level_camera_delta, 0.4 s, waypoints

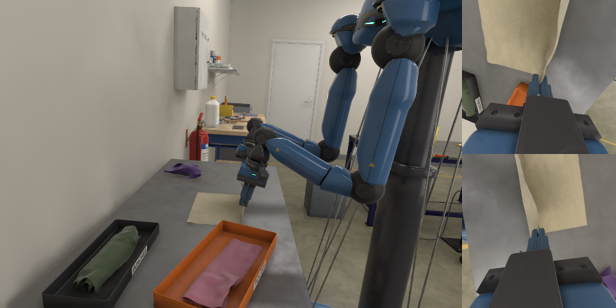R 66 380 1152, -22 86 -45, -97 -24 3, 2. L 64 390 905, -24 97 1, 97 24 -4, 6. Base. Camera 469, 1 24 97, 100 -5 0

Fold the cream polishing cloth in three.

R472508500502500484499 L476506499500500484494 B500500500
